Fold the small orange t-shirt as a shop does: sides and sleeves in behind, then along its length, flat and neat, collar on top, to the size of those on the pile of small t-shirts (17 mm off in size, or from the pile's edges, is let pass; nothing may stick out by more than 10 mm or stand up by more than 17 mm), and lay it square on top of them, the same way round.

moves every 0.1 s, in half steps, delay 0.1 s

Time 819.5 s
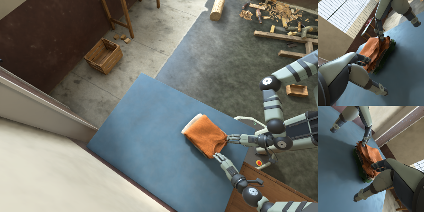C567 R599707279478597505405477522081t513489603i518588604m503590605r489590602e639669347 L576707253490597520542522412080t512511603i517413605m504411605r489410602e613605220

L503498503
hold
hold
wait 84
R504494502 L501492502
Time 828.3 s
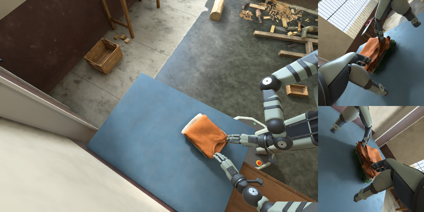C567 R599707279478597505405477522081t513489603i518588604m503590605r489590602e639669347 L576707254490597520542523412080t512511603i517413605m504411605r489410602e613605221

R504488502 L503486500
R504482502 L503482500
R504478502 L504480502
R506478501 L503478500
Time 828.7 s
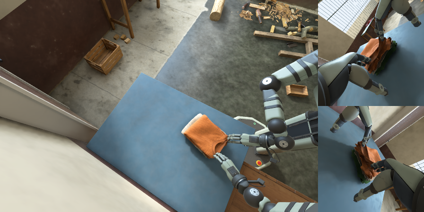C567 R599704279478597505405477522081t513489603i518588604m503590605r489590602e639669347 L576704254490597520542523412080t512511603i517413605m504411605r489410602e614603220

R506478501 L504478499
R506480501 L503480500
R504484499 L504484502
hold
